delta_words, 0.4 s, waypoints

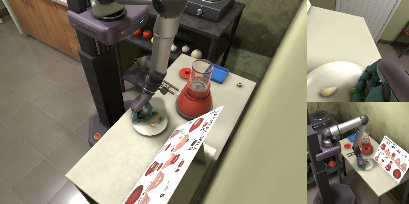R -43 804 563, 15 95 -27, -88 0 -47, 1, tips 18 33 106, 19 54 107, 7 44 71, -10 40 62, -21 39 57. Base. Camera 803, 0 77 64, 100 0 0

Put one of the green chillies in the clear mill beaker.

R up 8 ccw 1 close 1t500502499i501496498m500500496r500501497l500501497 B500500500
